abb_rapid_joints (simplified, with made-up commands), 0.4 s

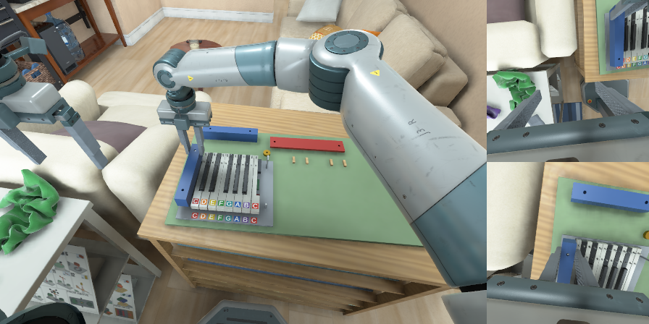R joints 94 -12 -103 69 -82 79 -100, 580 201 86, 1 0 -100, 0 -100 0, 31. L joints 116 78 -97 133 -74 100 -124, 395 400 236, 0 0 -100, 0 -100 0, 128. Torso joints 667. Base. Camera 132 10 587, 64 6 -77, 9 -100 0
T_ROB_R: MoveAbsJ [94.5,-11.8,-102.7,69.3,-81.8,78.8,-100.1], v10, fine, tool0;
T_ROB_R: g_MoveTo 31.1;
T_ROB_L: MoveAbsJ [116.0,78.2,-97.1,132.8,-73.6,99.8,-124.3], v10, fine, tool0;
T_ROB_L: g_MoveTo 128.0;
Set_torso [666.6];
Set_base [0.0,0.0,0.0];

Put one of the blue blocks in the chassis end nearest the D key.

T_ROB_R: MoveAbsJ [93.1,-11.9,-103.6,68.9,-82.7,77.8,-100.2], v40, fine, tool0;
T_ROB_R: g_MoveTo 0.0;
